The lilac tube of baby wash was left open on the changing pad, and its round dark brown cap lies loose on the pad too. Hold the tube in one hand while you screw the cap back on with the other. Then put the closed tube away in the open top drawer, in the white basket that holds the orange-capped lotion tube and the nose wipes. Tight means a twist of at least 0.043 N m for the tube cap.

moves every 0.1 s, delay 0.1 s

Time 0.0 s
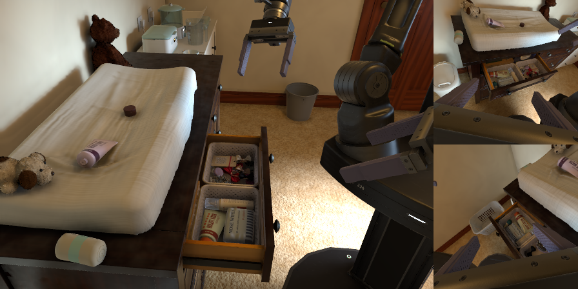C534 R530584460476568431414519548110e627524485 L560580364444567549562495578110e677514351

hold
R493502497500498502500
R481505493500496505500
R470509489500493507500
R463511487500491509500
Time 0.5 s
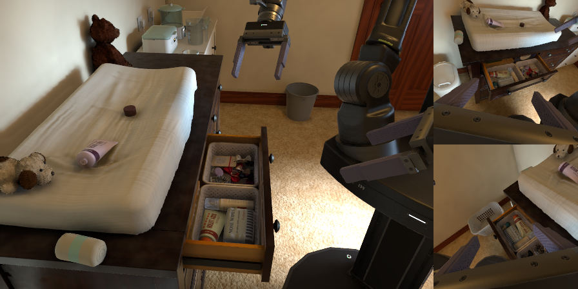C534 R525586458476567430411514544110e624524487 L560580364444567549562495578110e677514351

R458512486500491511500
R456512485500491511500e455498512
R454512486501492510500e451498507
R453511487502493509466
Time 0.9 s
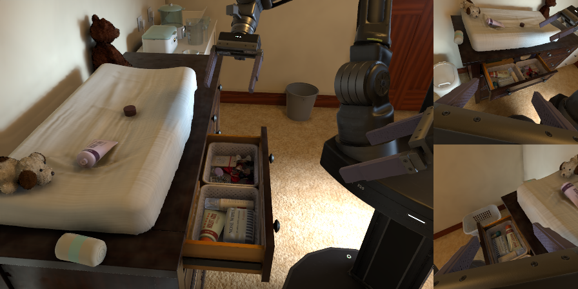C534 R506592452477563426405501530110e604522493 L560580364444567549562495578110e677514351

R455510488502494508500
R456509489502495507500
R462508491502496506500
R471503495502498505500
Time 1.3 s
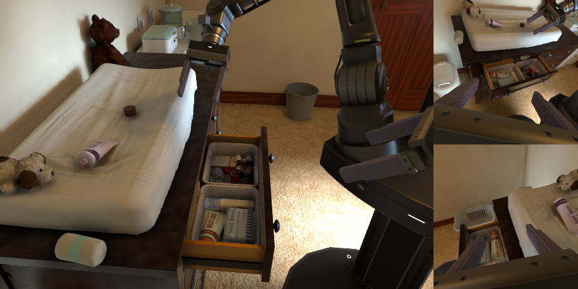C534 R486596447478563425403490520079e580519487 L560580364444567549562495578110e677514351

R478499498502500504500e485505502
R481500499501500503500e494515525 L502499500
R482502499501499502500e492517524
R478503497502499502500
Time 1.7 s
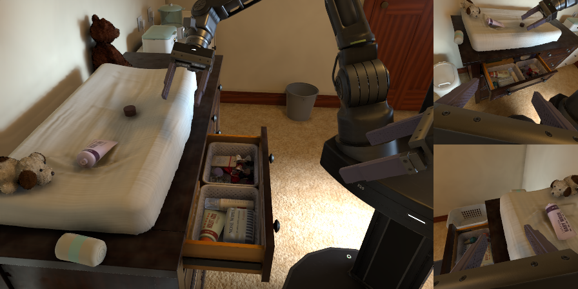C534 R476597446476563426403485518076e571521486 L560580364444567549562495578110e677514351

R466503495503499503500
R456503495504499503500
R451503495505500503500
R451503495505501502500
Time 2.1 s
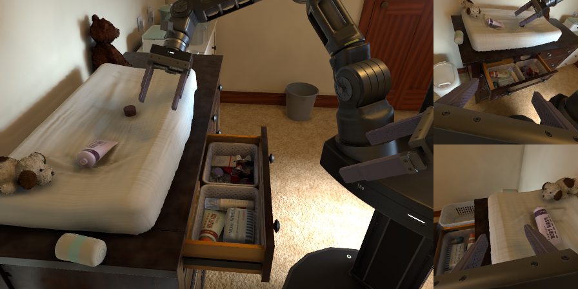C534 R460599444476566429403481515076e560532495 L560580364444567549562495578110e678514351

R452502495505501502500
R453504494505500503500
R455509489505500503500
R460515484504501502500e464537480
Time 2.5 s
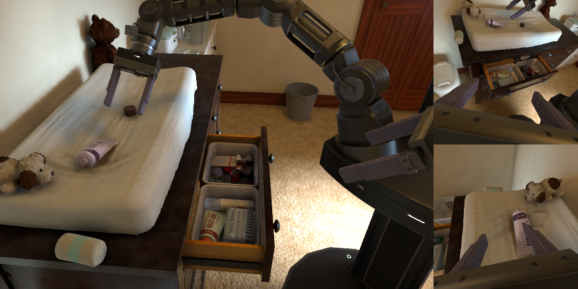C534 R438602441475570434403477513076e542547491 L560580364444567549562495578110e678514351

R470519481503501502500e473532483
R480520481e482523485
R488517483e489517490
R494513488e494513496
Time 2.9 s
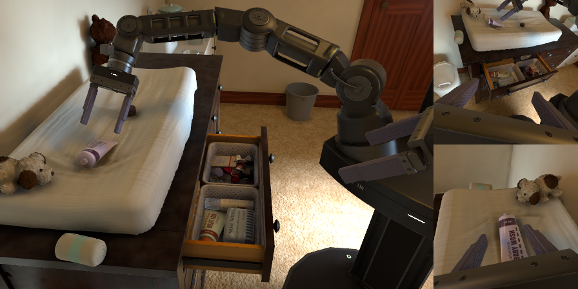C534 R425611432474572436404476512076e528561482 L560581364444567549562494578110e678514351

R498505494
hold
hold
hold
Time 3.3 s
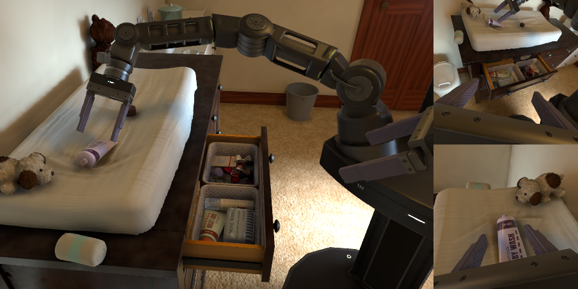C534 R424614430473572436404475513076e527564481 L560580364444567549562494578110e678514351

R502499500
R502499500500500500497
R500502497
R497508493501500501500
R495513489501501502497
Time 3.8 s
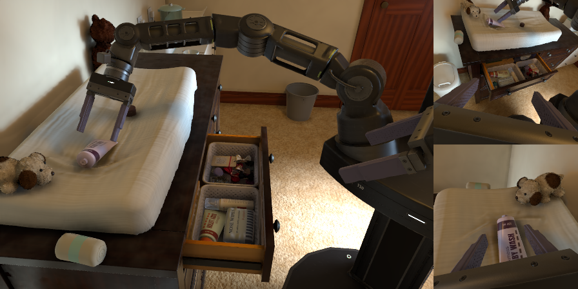C534 R424615430473572436404475513073e526565481 L560580364444567549562494578110e677514351

R494515487
R494515489500501502497
R495513490501501502500e496511497
R497511491e498511497
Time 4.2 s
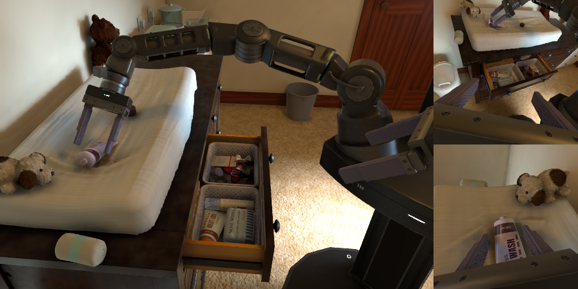C534 R420622425471572437405473514067e525568478 L560580364444567549562494578110e677514351

R497507493500501501500
R499503496
R501500499
R501500499500500501497
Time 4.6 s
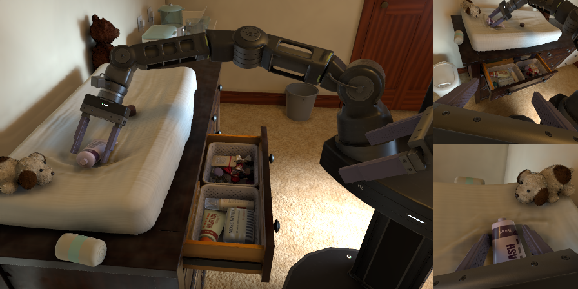C534 R419625422469572438405472514067e523571477 L560580364444567549562494578110e678514351

hold
R501500500500500500500
hold
R501499500500500500497
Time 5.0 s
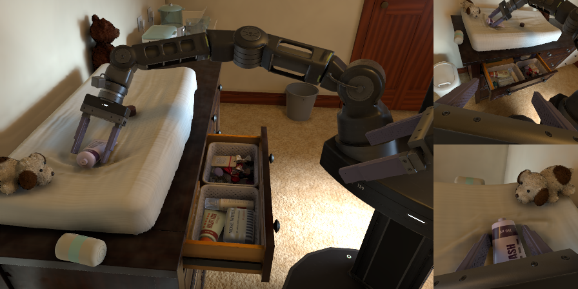C534 R419626422469572438405472514064e523572477 L560580364444567549562494578110e677514351

hold
R501498499500500501497
hold
R501498500500500500497
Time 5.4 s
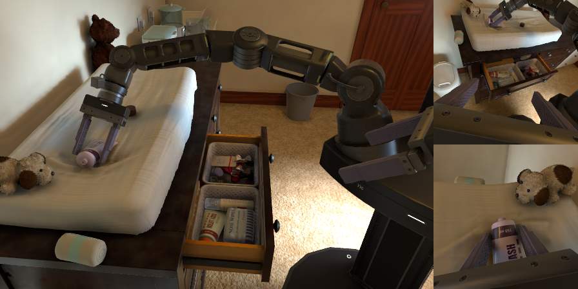C534 R419626422469572438405472514058e523572477 L560580364444567549562494578110e677514351

hold
R501499500500500500497
hold
R502499500500500501497
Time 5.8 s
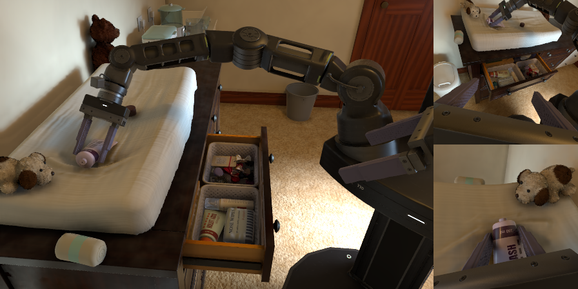C534 R419626422470572438405472514052e523572477 L560580364444567549562494578110e678514351

hold
hold
R501498500
hold
hold
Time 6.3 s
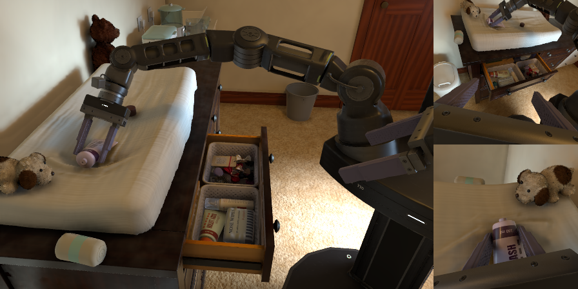C534 R419626422469572438405472514052e523572478 L560580364444567549562494578110e678514351

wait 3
R502497500
hold
R502497500
hold
hold
R505488500 L494502507505501501474
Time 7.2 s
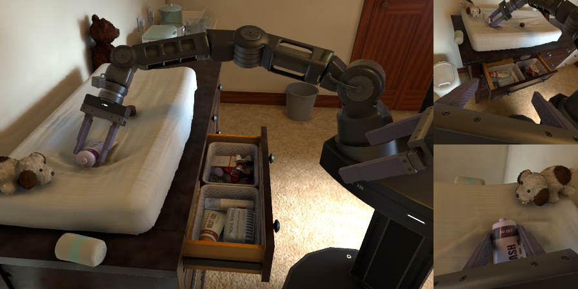C534 R419625422469572438405471514052e524571478 L560580364444567549562494578110e678514351

R508478500 L486504515510502502500
R510472501 L481506520513502503500
R513468502499500499500 L479506523515503503500
R517465502497500498500 L478506525517503503500
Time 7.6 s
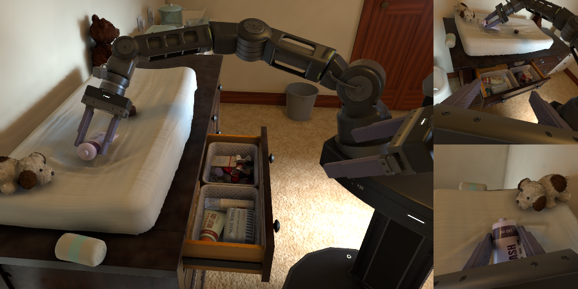C534 R421618422469572438405471514052e526566480 L554582370444558559564486575095e669512350

R522466503495500496500 L477506525518503504500
R527471504492501494500 L477506524518503504500
R530475504490501494500 L477506523518502504500
R531480505488501493500 L478506523518502504500
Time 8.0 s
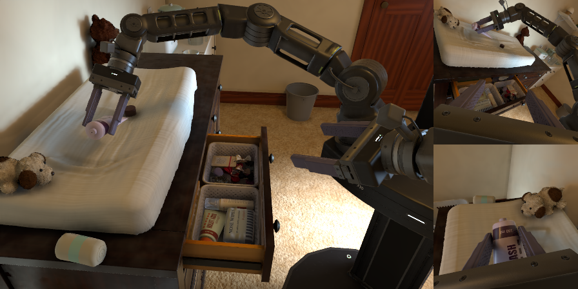C534 R430604423472569433404478517052e532558487 L543585381445538575569470566084e649513348

R531482505488501492500 L478505522518503504500
R530482504488501493500 L478505522518503504500
R530482503488501493500 L478505521518502504500
R530483505488501492500 L479505521518502504500e460531484
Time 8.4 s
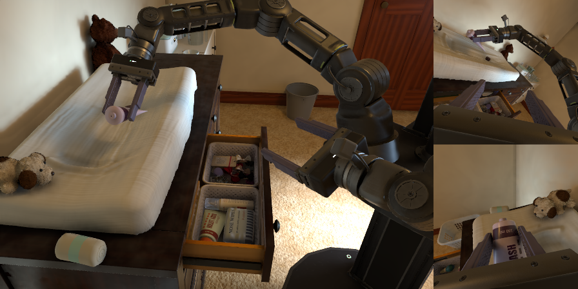C534 R443596425477559422403492522052e542554497 L532588391448514584573457553084e628520344

R530482505488501492500 L479505522518503504500e463538478
R529482505487501493500 L479505521518503504500e466544477
R529482505487501493500 L479505521518503503500e468549479
R529482505488500492500 L479505521518503503500e470553483
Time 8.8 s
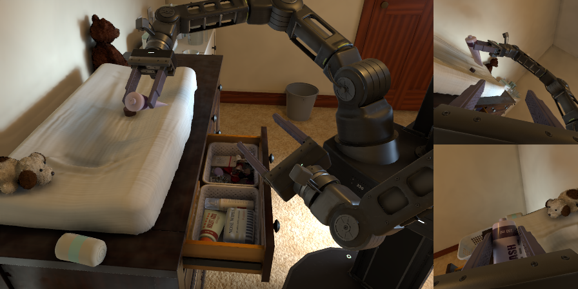C534 R456589427481546413403507525052e551553506 L522591401452487587578449536084e611537336

R529482505488500492500 L478505521517503504500e471558487
R529482506488501493500 L477505521517503504500e473563493
R530482506488501493500 L477505522517503503500e475565502
R530482505488501493500 L476501527517503503500e478565512
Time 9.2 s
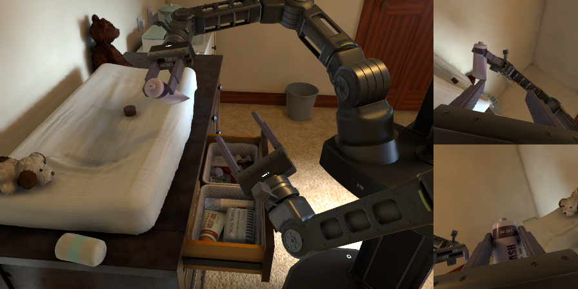C534 R468582429484532407406523524052e562554512 L511594410458461582582446517084e598563331

R528483505488501493500 L474494531515502502500e481560519
R525484505489500494500e511505507 L477487532509501501500e487545520
R521486505491500495500e517505508 L481482530504500501500e491525519
R518489504493501496500 L486482525
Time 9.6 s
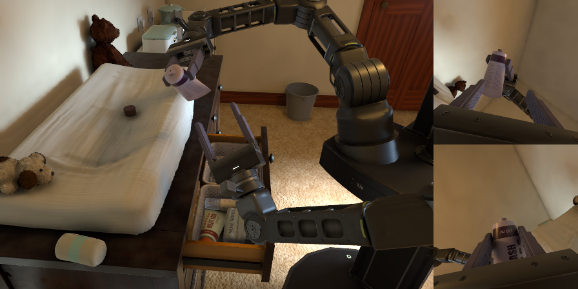C534 R480575432485517403409536520052e572555518 L499592423462443573585447502084e589588338

R515490503495500497500 L492484520500500500500
R509495501497500498500 L497490512
hold
hold
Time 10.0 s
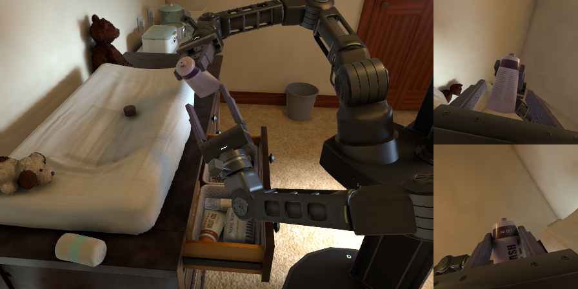C534 R485572433484510402411542518052e578557520 L494586432462442572585447502084e587590344

hold
R502498500
hold
L503498500
hold
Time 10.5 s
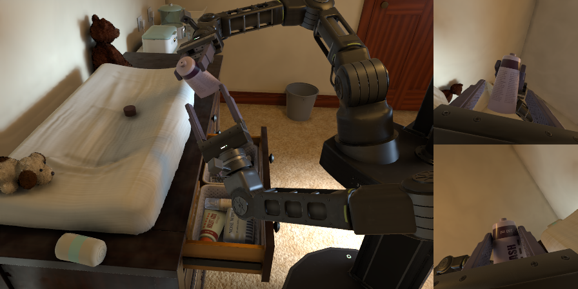C534 R485572433484510402411543518052e578557520 L494586432462442572585447502084e587589344

hold
L502498500
hold
hold
L498493506500501500497
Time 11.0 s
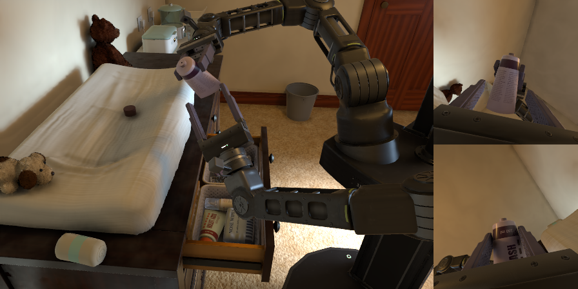C534 R485572433484510402411543518052e578557520 L495585432462442572585447502084e587589344

L495488513
L493485517501501500500
L493484517
L495487514
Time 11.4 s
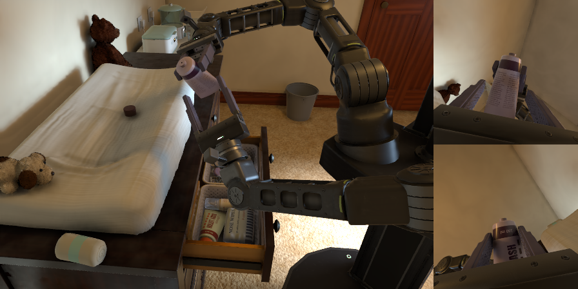C534 R485572433484510402411543518052e578557520 L492581436463441572585447500083e585588348

L497491510500501499497
L499495504
L501498501500500500497
hold
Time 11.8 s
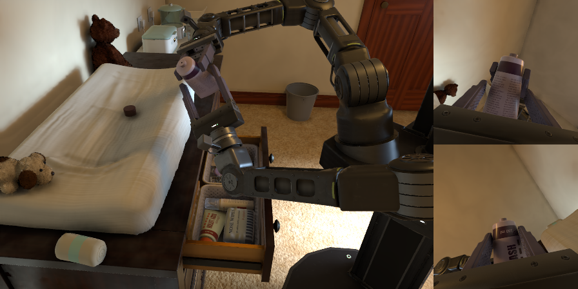C534 R485572433484510402411543518052e578557520 L490577441464442573584446499078e584587352

L502499500500500500497
hold
L501499500500500500497
hold
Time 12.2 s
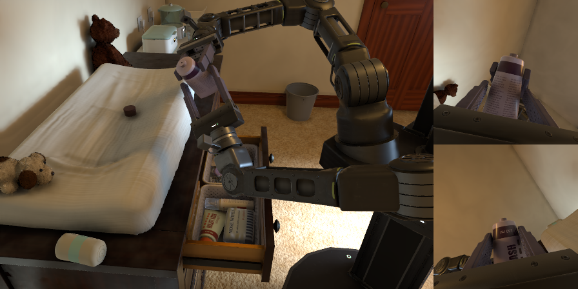C534 R485572433484510402411543518052e578557520 L490577441464442572584446499072e584587352

L502499500500500500497
hold
L502499500500500501497
L502499500
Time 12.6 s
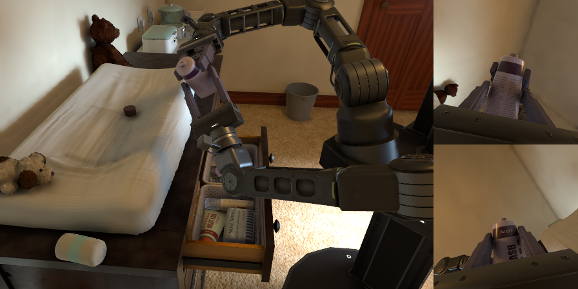C534 R485572433484510402411543518052e578557520 L490577441463442572584446499066e584587352

L502499500500500500497
hold
L502498500500500500497
hold
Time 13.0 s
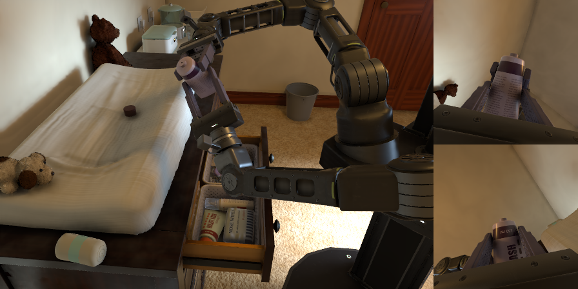C534 R485572433485510402411543518052e578557520 L490577441464441572585447499061e584587353

hold
hold
R501499500500500501520
hold
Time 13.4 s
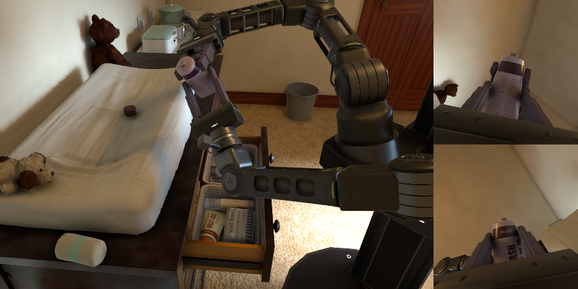C534 R485571433485510402411543518052e578557520 L490577441464442573584447499061e584587353

hold
hold
hold
hold
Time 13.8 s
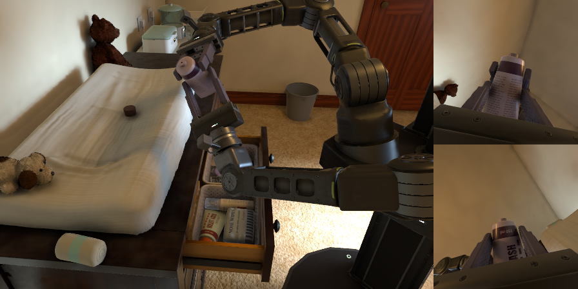C534 R485571433484510402411542518059e578557520 L490577441464442573585447499061e584587353

hold
hold
R504499507
R505497520
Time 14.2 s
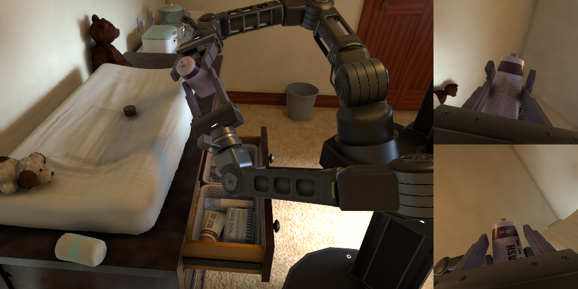C534 R485571433484510402411542518072e578557520 L490577441464442573584446499061e584587353

R503498533502501500497
R498502542505502499500
R490508542509504499500
R482514535513506499500e494488493
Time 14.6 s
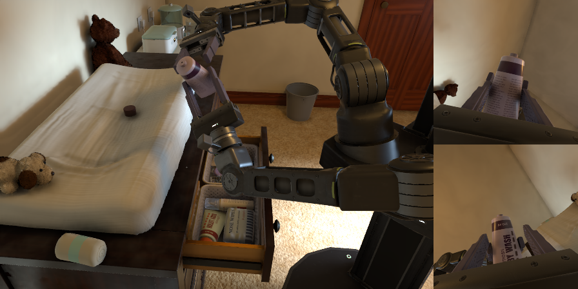C534 R485572447483513402412542521072e581555520 L490577441464442573584446499061e584587353

R477517530516507498500e489487491
R475518529517508498497
R475518528517508498500 L503503500498500502500
R475518528517508498497 L506510502495501504500
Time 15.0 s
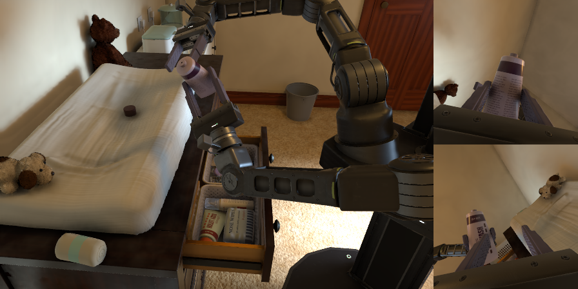C534 R475579462474535410416538539066e578550516 L490577441464442573584446499061e584587352

R476518529517508499500 L509517504491502506500
R476518530516509499500 L512523505489502508500
R476517529516509498500 L513525504487502509500
R476517529517508498500 L513527505486503510500
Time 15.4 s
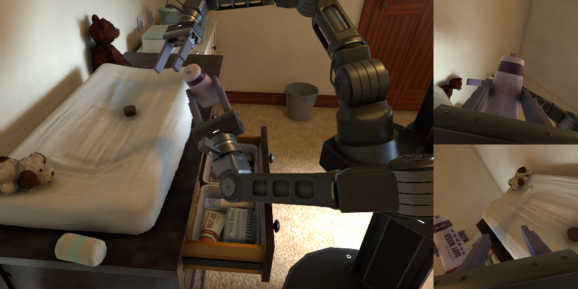C534 R464588475465556425423528557063e571544511 L493585443470448580589454504061e583588353

R476517530517508499500 L513527505486503510500
R476517531517508499500 L513528506486503509500
R475520529517508498500 L513527505486503509500
R473524526516508499500 L512527504486503510500
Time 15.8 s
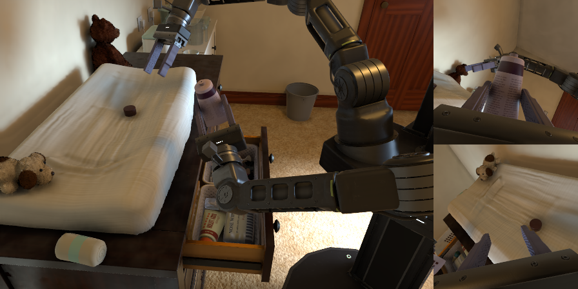C534 R452596489459574446431514571063e563542506 L498598445480463591595469508061e583587355

R473529517513506499500 L512527504486503510500
R476533505508504499500 L513527504486503510500
R481531495504503500500 L512528504486503509500
R487526492 L512528504486503509500
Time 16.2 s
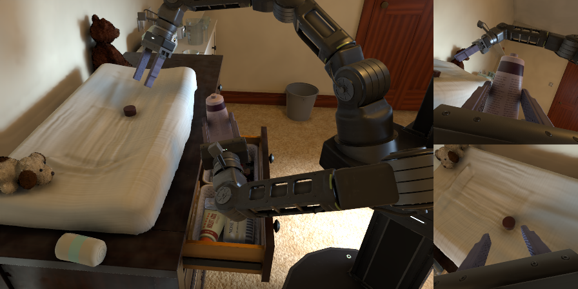C534 R440609496458583465438502578063e552548503 L503611447489482598599486509061e583586356

R493517493501500501500 L512527503486503509500
R498507496 L511524503488502509500
R501500498 L510520502490502507500
L508517502492502505500
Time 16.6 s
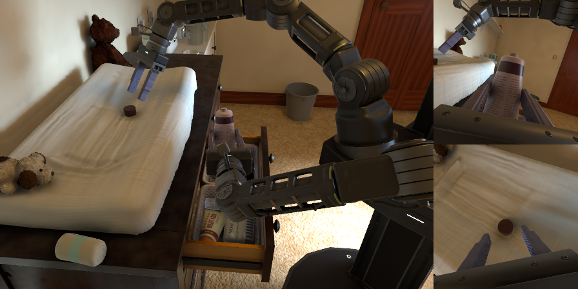C534 R436617494457584466438500579063e549551502 L507622448493499600600499507061e583583357

L505510501494501504500
L503503500
L502499500
hold
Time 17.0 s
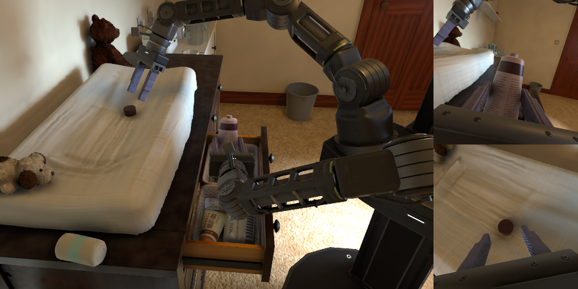C534 R436617494457584467439500579063e549551502 L509629449495510599600507504061e583581357

hold
hold
hold
hold
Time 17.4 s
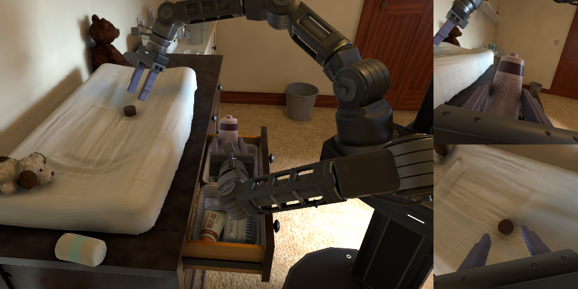C534 R436617494457584467439500579063e549551502 L509629449495510599600507504061e583581357

hold
hold
hold
R499504497500500499496
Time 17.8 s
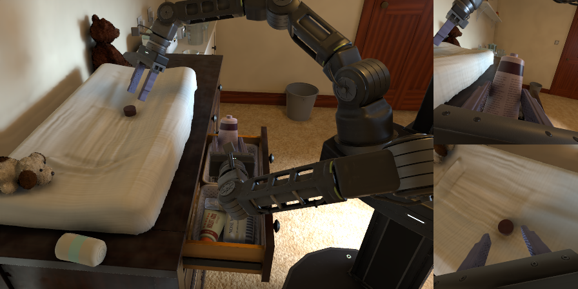C534 R436617494457584467439500579063e549551502 L509629449495510599600507504061e583581357

R496510495499500499500
R494515494498500499500
R493516494499500499496
R493515494499500499500
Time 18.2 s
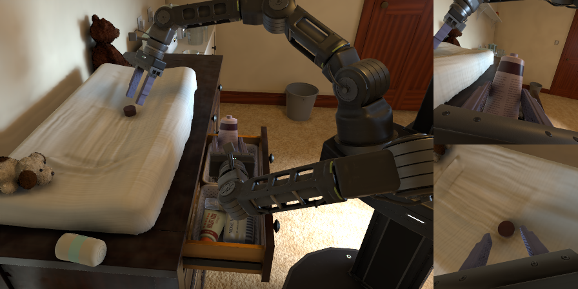C534 R434621492458584465438502579059e546555502 L509629449495510599600507504061e583581357

R495512494499500499500
R497510495499500499500
R498507496
hold
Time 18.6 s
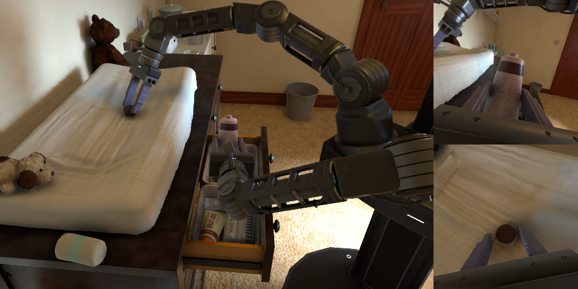C534 R430627490460584464438505579056e541560500 L509629449495510599600507504061e583581357

R501499500
hold
R502499500500500500496
hold
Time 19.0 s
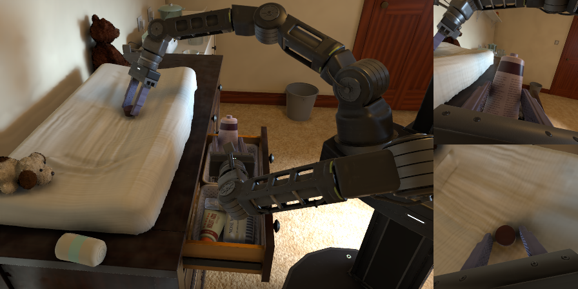C534 R430629489460584464438505579056e541561500 L509629449495510599600507504061e583581357

hold
R501498499500500500496
R501498499500500500496
R502499500500500500496
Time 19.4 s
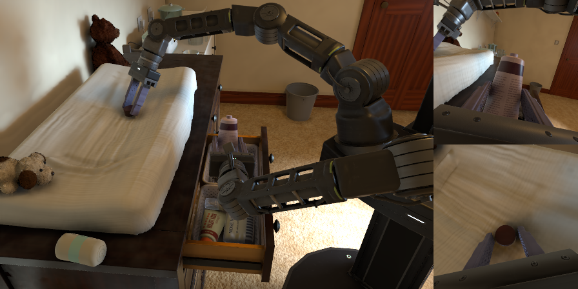C534 R430629489460584464439505579050e540561500 L509629449495510599600507504061e583581357

R502499500500500500496
R502498500500500500496
R502498500500500500496
R501498500500500500496
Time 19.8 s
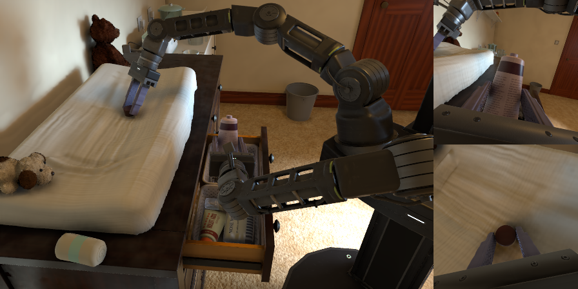C534 R430629489460584464438505579042e540561500 L509629449495510599600507504061e583581357

R501499499500500500496
hold
R502499500500500501496
hold
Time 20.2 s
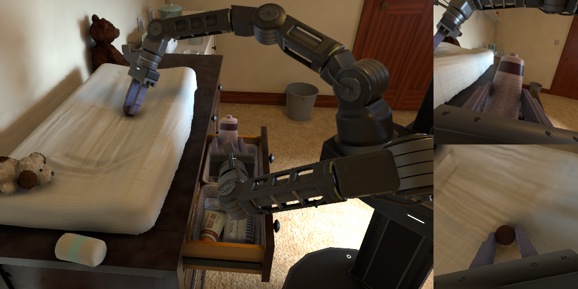C534 R430629489460584464438505579038e540562500 L509629449495510599600507504061e583581357

hold
hold
R506485499
R511470497
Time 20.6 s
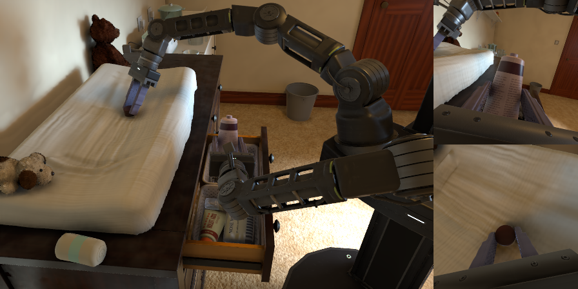C534 R430629489460584464438505579038e541561500 L509629449495510599600507504061e583581357

R518460495500499500500
R525459493498497501500
R536466491496493502500
R546476488495489503500
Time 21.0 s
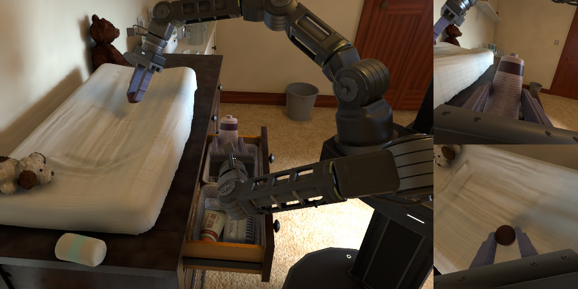C534 R437614487460583462437504578038e548550501 L509629449495510599600507504061e583581357

R551483486494487504500
R553488486493486504500
R554490486493486504500
R555490485493486504500
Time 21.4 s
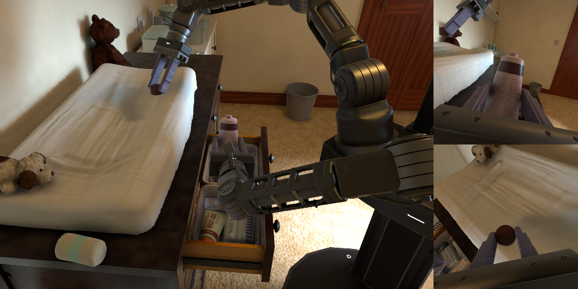C534 R458606482463578450424506565038e567540506 L509629449495510599600507504061e583581357

R555489485493485504500
R554489486493485504500e537506514
R555489486493485504500
R555489486493486504500
